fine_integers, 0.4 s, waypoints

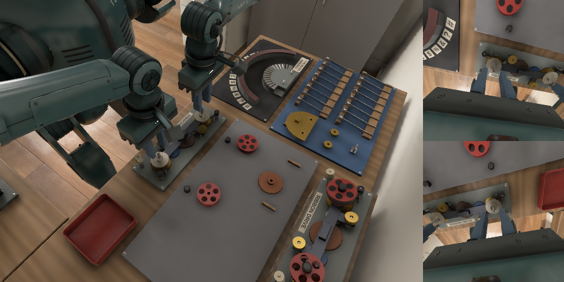R 333 -88 77, 0 0 -100, -1 -100 0, 27. L 335 80 77, 0 1 -100, -1 -100 -1, 27. Base. Camera 604 -290 550, -31 49 -81, 82 57 2
33329,-8810,7673,-31396,141,54,2680,33492,8046,7654,-31364,115,60,2681,0,0,0

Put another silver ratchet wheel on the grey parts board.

33337,-8750,3859,-31404,145,71,2680,33437,8014,3936,-31364,119,62,2681,-13,5,0
